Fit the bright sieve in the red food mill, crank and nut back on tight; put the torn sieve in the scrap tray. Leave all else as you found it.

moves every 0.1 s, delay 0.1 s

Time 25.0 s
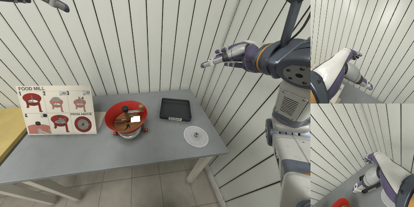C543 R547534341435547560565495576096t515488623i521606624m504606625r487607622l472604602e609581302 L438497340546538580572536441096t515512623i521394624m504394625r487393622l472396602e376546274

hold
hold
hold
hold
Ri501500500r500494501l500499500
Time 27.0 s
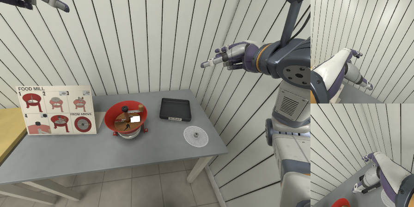C543 R547534341435547560565495576096t515488623i524605624m506606625r490540567l479539560e609581302 L438497340546538580572536441096t515512623i524395624m506394625r490460574l478462572e375546274

Lr500500494
R496502500499500499500t500510501i500486501m500489500e501497501 L499504500499501500500t500490501i500514501m500511500l501500496
R489506501498499497500t500512501i500485501m500488500e503491501 L496512500498503501500t500488501i500515501m500512500l500500498
R478513503496497493500t500513501i500487500m500488500e504481502 L491524500496505502500t500487501i500513500m500512500
R465520504493496489500t500512500i500489500m500488500e502472508 L485538501493508503500t500488500i500511500m500512500
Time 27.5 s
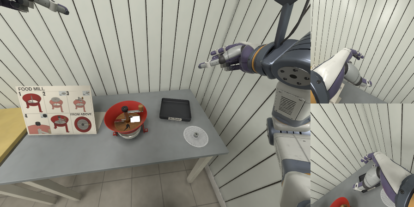C543 R544536342435549558565495576081t515498624i524592626m506596625r490540567l479539560e609580302 L437500340548540578570536439081t515502624i524408626m506404625r490460566l479461560e374547273

R455526505491495486500t500513500i500489500m500488500e494465515 L481547501491511503500t500487500i500512500m500512500
R451529506490495485500t500512500i500495500m500488500e486464520 L479552501490512504500t500488500i500511500m500512500
R450530506490494484500t500504500i500496500m500495500e479464522 L480554501489513504500t500496500i500505500m500505500
R450531506490494484500t500503500m500496500e473464523 L481555501489513504500t500497500i500502500m500505500
R449531506490494484500t500505500i500495500m500497500r500501498l500500499e466463524 L481555502489513504500t500497500m500504500
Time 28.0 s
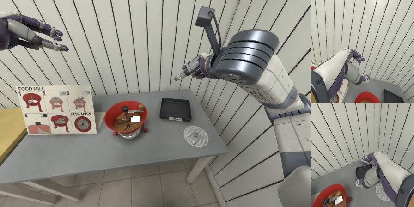C543 R522550344446572544556492582054t515512624i524581626m506581625r490540567l479539560e605564310 L429524340558554561555529422052t515488624i524422626m506419625r490460566l479461559e365559255

R449531506490495484500t500502500i500499500m500498500r500500499e463463522 L480555501490512504500
R449531506489495484500t500507499i500496499m500496499r500500498e460460519 L480555502490512504500t500495500i500503500m500503500
R448532506489494484500t500499500i500501500m500501500r501500500e455460516 L480555502489513504500t500498500i500501500m501500500
R449531506490494485500m500501500l500500501e451461512 L481554502489513504500
R448532506490494485500r500500501e445462509 L481555502490512505500i500499500m500499500
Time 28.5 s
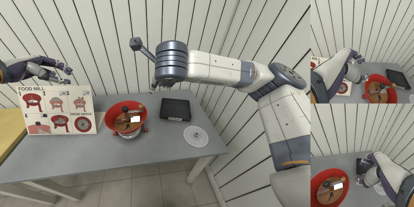C543 R498566346465590525546493588046t515517624i524578625m506578625r490540566l479539559e586545320 L420552340565567536535516408045t515483624i524424626m506423625r490460566l479461559e361562236

R448531506490495484500e440470507 L481555502490512505500
R448531506490495484500e435486506 L482553501490512504500
R449530506490495485500e435501504 L484546501491510503500
R449530506491495487500e436508501 L489535501494508503500
R456526505492495489500 L493521501496505502500
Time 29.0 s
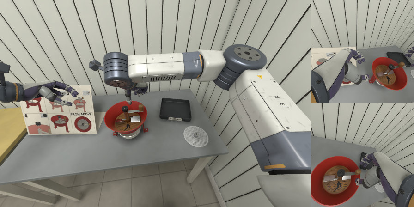C543 R474582348490599507537497593049t515515624i524579626m506579625r490540566l478539560e556534323 L411577339565575512516502401045t515483624i524423626m506423625r490460566l479461559e361565233

R468519503495496492500
R480511501497498495500
R491505500499499498500
R498501500 L501500500
hold
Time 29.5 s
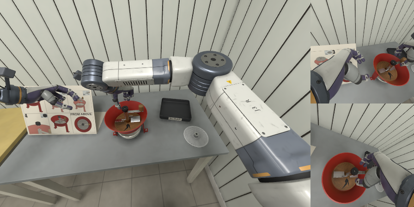C543 R462589349500600500533500594049t515515624i524579626m506579625r490540566l478539560e537538322 L410581339564576508513500401045t515483624i524423626m506423625r490460566l479461559e361566234

hold
R499506502
R499512504
R499519504
R499522504
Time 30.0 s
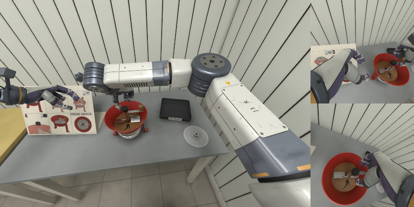C543 R462592350500600500533500595049t515515624i524579626m506579625r490540566l478539560e537539322 L410581339564576508513500401045t515483624i524423626m506423625r490460566l479461559e361566234

R499520502
R500516501
R500509500
hold
hold
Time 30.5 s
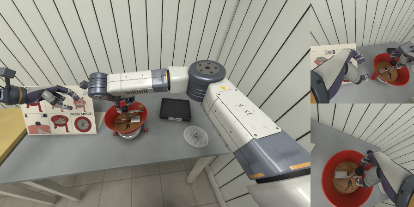C543 R461600351500600500533500595049t515515624i524579626m506579625r490540566l478539560e536544322 L410581339564576508513500401045t515483624i524423626m506423625r490460566l479461559e361566234

hold
Rt500506500i500495500m500495500
hold
Ri500495500m500495500
Rt500504500i500494500m500495500
Rt500504500i500494500m500495500
Rt500504500i500494500m500495500
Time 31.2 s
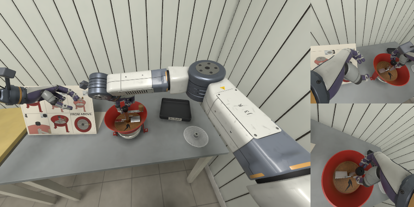C543 R461600351500600500533500595037t515521624i524573626m506573625r490540566l478539560e536544322 L410581339564576508513500401045t515483624i524423626m506423625r490460566l479461559e361566234

Rt500504500i500499500m500495500
Rt500505500m500495500
Rt500502500m501500500
Rt501513497i499491498m500494498r500500498l500500499
Rt502526491i498483496m500487495r500500497l501500497
Rt504536484i497478493m499481491
R500500500500492500500t504535485m499482492r500500497l501501497e507496501
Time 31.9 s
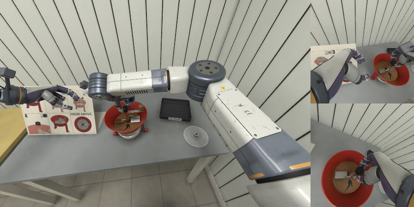C543 R461600351500600500533500595027t515527624i524568626m506568625r490540565l479539559e536544322 L410581339564576508513500401045t515483624i524423626m506423625r490460566l479461559e361566234

R500500500500477500500t505536485i497478493m499481492r500500497l501500498
R500500500500464500500r500500497l500500498
R499500500500458500500m500483493r500500497l500500498e537499505
R498500500500457500500t498536484i497478492l500500498
R497500499500457500500t494536484m500486494r500501497l500501498
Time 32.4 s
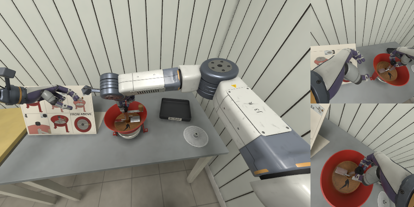C543 R462600351500600500493500600024t523527624i524568626m505563624r490540560l479540555e546543324 L410581339564576508513500401045t515483624i524423626m506423625r490460566l479461559e360566234

R496500498499457501500e534505501
R497500498499457501500t492536484l500501498e530506500
R499500499500466501500
R500500499500482500500t501535485i497479493m501482492r500501499l500501498
R500500500500494500500
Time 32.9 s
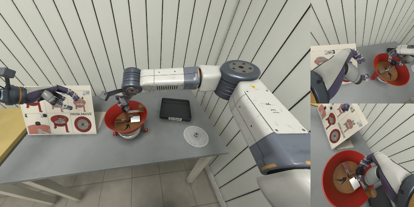C543 R461599351500600500432500573024t513528624i525567625m505567626r490541558l478541552e561545325 L410581339564576508513500401045t515483624i524423626m506423625r490460566l479461559e361566234

Rt505535485m500481491
Rr499501499
Rt505528490i496486496m499485494
R499499500t502510498i499495499m500495499r500501500
R498499501t500499500i500501500m501501500r501499501
R498499502t500497500i501503500m501503500
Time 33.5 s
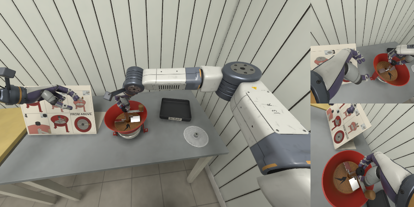C543 R461599351500600500428500569026t511527624i525567626m506567626r490542556l478542551e562546325 L410581339564576508513500401045t515483624i524423626m506423625r490460566l479461559e361566234

R498500502t500496500i500505500m500505500
R498500502t502485500i499515500m500516500r500499503l500498504
R498500502t504481499i499516500m500516500r499499506l500499503
R498500502t504485499m500511499l501498506
R498500502t502495500i499505500
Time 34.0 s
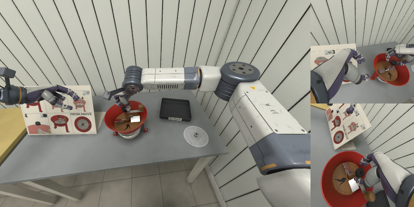C543 R460599352500600500428500569055t513512624i525580626m507582626r491540560l478540553e561546325 L410581339564576508513500401045t515483624i524423626m506423625r490460566l479461559e361566234

R498500502t501501501r500500502l500500503
R498500502t500503501r500500502l500500502
R498500502r500500502l500500502
R498500502t500501500r500500502
R498500502
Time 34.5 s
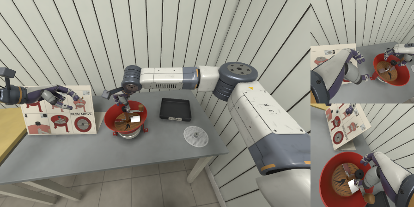C543 R459599353500600500428500569063t515508625i524585626m507585625r490540565l478539558e560546325 L410581339564576508513500401045t515483624i524423626m506423625r490460566l479461559e361566234

R498500503
R497500503
R497500504
R498500510
R499500518
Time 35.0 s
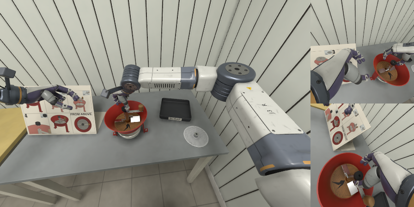C543 R458599354500600500428500569064t515507625i524585626m507585625r490540566l478539559e558547325 L410581339564576508513500401045t515483624i524423626m506423625r490460566l479461559e361566234

R495500522t499504500
R489500521t499509500
R480500513t500513500
R474500502t504513500
R476500487t507512501
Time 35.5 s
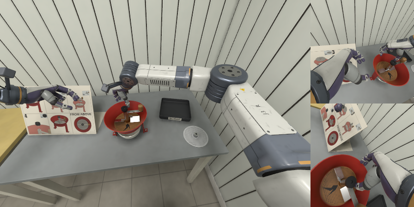C543 R455599362500600500428500569067t509503623i524585626m507585625r490540566l478539559e553548325 L410581339564576508513500401045t515483624i524423626m506423625r490460566l479461559e360566234

R485499475t510507501e492494499
R501499473t510502501
R516499482t503497500
R523501495t499494500
R522501505t496493500
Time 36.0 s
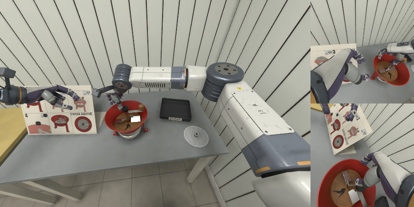C543 R452599354500600500428500569056t519515624i524585626m507585625r490540566l478539559e552547325 L410581339564576508513500401045t515483624i524423626m506423625r490460566l479461559e361566234

R517501514t493492500
R511500520t489495500
R501501524t488501500
R491501523t488507500
R480501514t493511500e477500500
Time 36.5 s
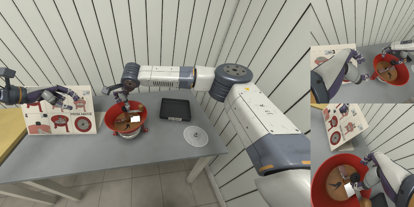C543 R457599359500600500428500570072t516498624i524585626m507585625r490540566l478539559e556548326 L410580340564576508513500401045t515483624i524423626m506423625r490460566l479461559e360566234

R474500502t499511500e475497499
R478499487t503508500
R488499476t506504501
R503500475t508499501
R516500481t508495501
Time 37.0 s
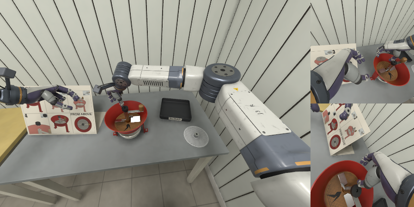C543 R449599358500600500428500569054t508516623i524585626m507585625r490540566l478539559e549547325 L410581339564576508513500401045t515483624i524423626m506423625r490460566l479461559e361566234

R523501492t506489501
R524501503t501486501
R519501514t496487500
R511501520t493491500
R501501523t491497499
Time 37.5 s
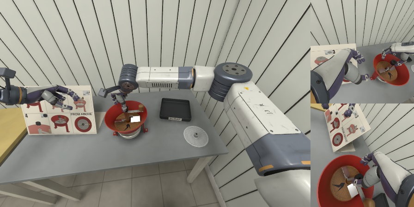C543 R457599355500600500428500569065t523506625i524585626m507585625r490540566l478539559e557547326 L410581339564576508513500401045t515483624i524423626m506423625r490460566l479461559e361566234

R491501522t490504500
R481500514t493510500e477499500
R474500503t499511500
R476500488t504511501
R485500476t509509501
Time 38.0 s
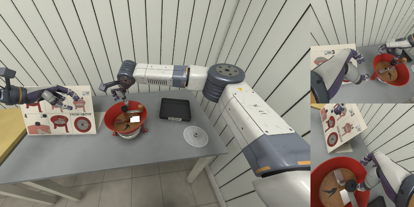C543 R452599362500600500428500569068t505503623i524585626m507585625r490540566l478539559e550547325 L410581339564576508513500401045t515483624i524423626m506423625r490460566l479461559e360566233

R500500472t514504502
R515500478t512496501
R524500492t506493501
R524501505t502492500e520497500
R517501514t498492500
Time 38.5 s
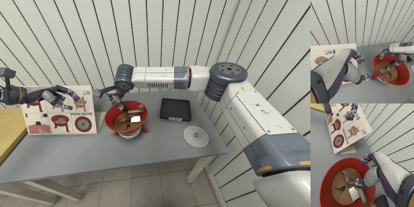C543 R454598353500600500428499569056t521515624i524585626m507585625r490540566l478539559e554546325 L410581339564576508513500401045t515483624i524423626m506423625r490460566l479461559e361566234

R510501520t493493500
R501501523
R492501523t491505501
R480500516t490511500
R472501505t494516500
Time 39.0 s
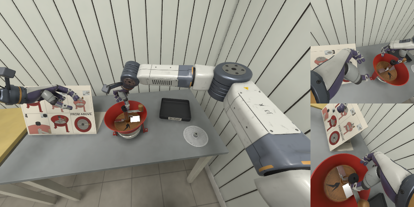C542 R457598361500600500428500570075t517495624i524585626m507585625r490540566l478539559e555547326 L410580340564576508513500401045t515483624i524423626m506423625r490460566l479461559e360566234

R474501488t501516500 L497501500500500500500
R484500476t507512501
R500499472t511505501e505494500
R515500479t510497501e518492500 L501499499
R523500493t506493501e524494500
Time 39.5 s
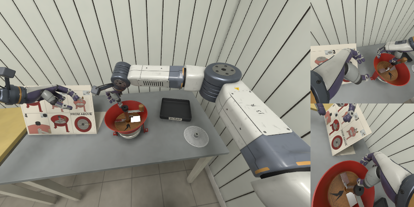C543 R450598356500600500428500569051t512519623i524585626m507585625r490540566l478539559e550546325 L410581339564576508513500401045t515483624i524423626m506423625r490460566l479461559e361566234

R523501505t502489501e522499500
R518501515t496487501e515502500
R511501521t492490500
R502501524t491495500
R492501523t490504500
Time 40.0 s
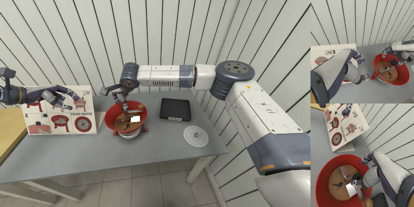C542 R458598357500600500428500570070t525501624i524585626m507585625r490540566l478539559e557545326 L410581340564576508513500401045t515483624i524423626m506423625r490460566l479461559e361566234

R480501515t490510500
R472501504t495512500
R475501487t500510501
R486500476t505505501
R503499474t506500501
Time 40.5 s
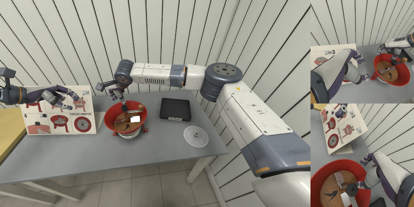C543 R450598360500600500428500569059t508512624i524585626m507585625r490540566l478539559e550547324 L410581339564576508513500401045t515483624i524423626m506423625r490460566l479461559e361566233

R517500481t505496500e519493500
R524500494t502495500
R523500503t499495500
R518500503t497497500
R513501498t496500500
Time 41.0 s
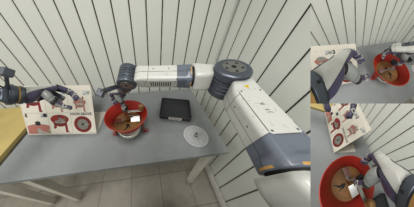C543 R456598354500600500428500570063t518507625i524585626m507585625r490540566l478539559e556544325 L410580339564576508513500401045t515483624i524423626m506423625r490460566l479461559e361566234

R509501493
R508500492t499501500
R506500495t500501500
hold
hold
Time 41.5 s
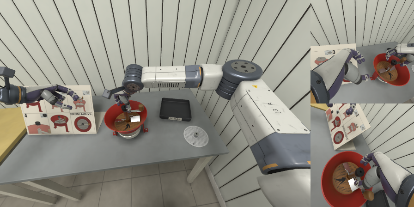C543 R461598351500600500428500569063t515508625i524585626m507585625r490540566l478539559e562544325 L410580339564576508513500401045t515483624i524423626m506423625r490460566l479461559e361566234

hold
hold
Rt500505500i500496500m500495501
hold
Ri500496500m500495500
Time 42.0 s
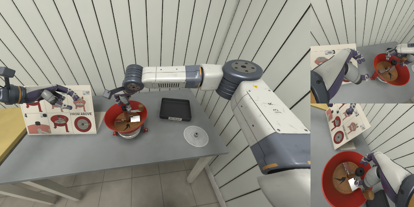C543 R461598351500600500428500569058t515510625i524583626m507583625r490540566l478539559e562544325 L410580339564576508513500401045t515483624i524423626m506423625r490460566l479461559e361566234

Rt500504500i500496500m500494500
Rt500504500i500495500m500494500
Rt500504500i500494500m500495500
Rt500504500i500494500m500494500
Rt500504500i500494500m500494500
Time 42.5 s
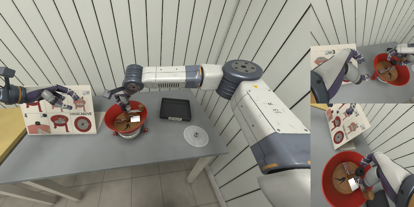C543 R461598351500600500428500569044t515516625i524576626m507575626r490540566l478539559e562544325 L410580339564576508513500401045t515483624i524423626m506423625r490460566l479461559e361566234

Rt500504500i500493500m500494500
Rt500505500i500493500m500494500
Rt500505500i500493500m500494500
Rt500505500i500493500m500494500
Rt500505499i499498499m500499499
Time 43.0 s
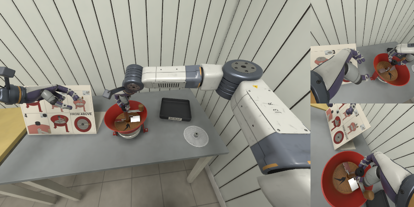C543 R461598351500600500428500569029t515522625i524566626m507566626r490540566l478539559e562544325 L410580339564576508513500401045t515483624i524423626m506423625r490460566l479461559e361566234

R500500499t500505499i499496499m499497499
Rt501511498i499494498m499494498r500500498l500500498
Rt501515497i499490498m499491497r500500497l501500497
R500500500500491500500e502499500
R500500499500475500500t501515496i498490497m500491496r500500497l501501498e507502500
R501500500500461500500m500491497r500500497l501500498
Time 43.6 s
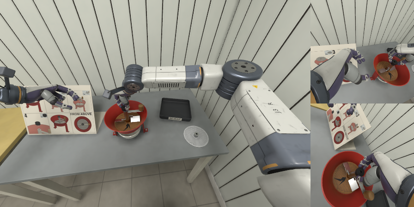C543 R461598351500600500426500567027t515524625i524565626m506565626r490540563l479539557e562544325 L410580339564576508513500401045t515483624i524423626m506423625r490460566l479461559e361566234

R501500500500455500500l500500498
R501500500500455500500r500500497l500500498
R500499500500453500500e484533502
R501500500499449500500r500501497l500501498
R501500500499446500500
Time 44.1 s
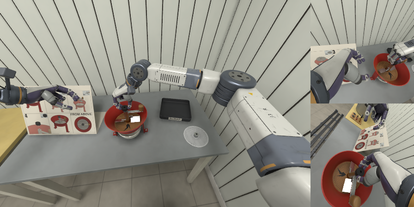C543 R461598351501600501400501502026t515524624i524565626m506565626r490540559l479540554e561554325 L410581339564576508513500401045t515483624i524423626m506423625r490460566l479461559e361566234

R501500501499444500500
R501499500500454500500r500501499l500501499
R501498500500473500500
R501497501
R501497501m500492497r499501499l500500499
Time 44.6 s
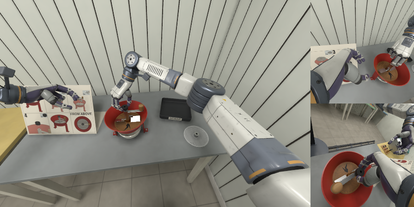C543 R461597351500600500427500431026t515524624i524565626m506565626r490541557l478541552e542559324 L410580339564576508513500401045t515483624i524423626m506423625r490460566l479461559e361566234

hold
hold
hold
R501491501
R501482500
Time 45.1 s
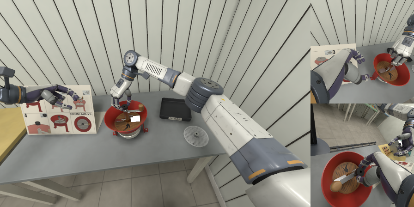C543 R461597351500600500428500430026t515524624i524565626m506565626r490542556l478542551e541558324 L410580339564576508513500401045t515483624i524423626m506423625r490460566l479461559e361566234

R502472500500502500500e504484501
R505471498500504500500e511483501
R512480497500510500500
R520494496500515500500
R525504496500518500500
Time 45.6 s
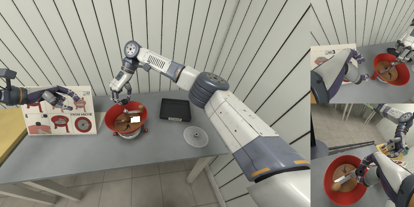C543 R463587351500600500424500435027t515524624i524565626m506565626r490542556l478542551e545554325 L410582339564576508513500401045t515483624i524423626m506423625r490460566l479461559e361566234

R526507495500519500500
R526508494500520500500
R526508493500520500500e547505495
R526508493500520501500e546500493
R526507494499520501500t500515497r500501499e543499491
